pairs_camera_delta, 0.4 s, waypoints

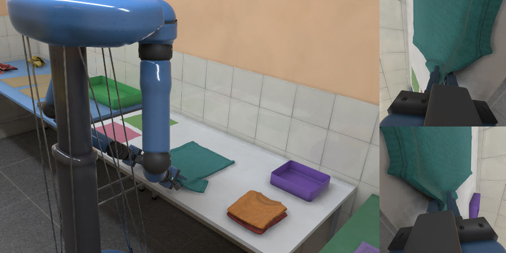R -38 253 1717, 53 30 79, 43 -90 6, 22. L -229 173 1875, 53 31 79, -44 90 -6, 19. Base. Camera 953, 5 -91 -40

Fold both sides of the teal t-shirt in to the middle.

R: position x=-4 y=+3 z=-5 rotation rx=-1.8 ry=-0.8 rz=+1.5 | L: position x=-5 y=+1 z=-3 rotation rx=-1.4 ry=-1.1 rz=+1.0 grip=+4 | base forward=+0 left=+0 turn_left=+0.0
